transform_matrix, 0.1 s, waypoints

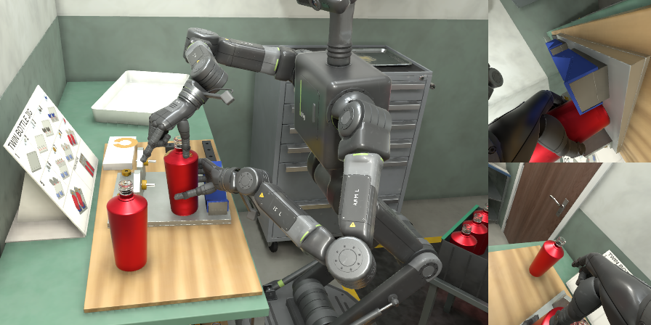R 492 136 226, 17 10 -98, 86 47 20, 72, tips 17 -13 123, 15 106 124, 6 44 74, -10 40 66, -22 39 59. L 451 74 98, 95 -13 -30, 14 99 3, 70, tips 16 -3 125, 20 -90 128, 3 -85 126, -13 -87 122, -28 -98 106. Base. Camera 554 1194 762, -21 -86 -46, -98 21 5
right matrix: -0.480 0.860 0.174 0.492 0.877 0.470 0.098 0.136 0.002 0.199 -0.980 0.226; gripper: 0.072; thumb: 0.017 -0.013 0.123; index: 0.015 0.106 0.124; middle: 0.006 0.044 0.074; ring: -0.010 0.040 0.066; little: -0.022 0.039 0.059
left matrix: -0.290 0.142 0.946 0.451 0.075 0.989 -0.125 0.074 -0.954 0.035 -0.298 0.098; gripper: 0.070; thumb: 0.016 -0.003 0.125; index: 0.020 -0.090 0.128; middle: 0.003 -0.085 0.126; ring: -0.013 -0.087 0.122; little: -0.028 -0.098 0.106
base: 0.000 0.000 0.000

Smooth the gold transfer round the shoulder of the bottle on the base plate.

right matrix: -0.497 0.849 0.180 0.493 0.867 0.487 0.102 0.134 -0.001 0.207 -0.978 0.222; gripper: 0.070; thumb: 0.011 -0.009 0.123; index: 0.016 0.106 0.123
left matrix: -0.302 0.142 0.943 0.452 0.073 0.989 -0.126 0.074 -0.951 0.031 -0.309 0.098; gripper: 0.056; thumb: 0.014 -0.055 0.116; index: 0.020 -0.067 0.128; middle: 0.005 -0.065 0.121; ring: -0.013 -0.083 0.122; little: -0.028 -0.095 0.107
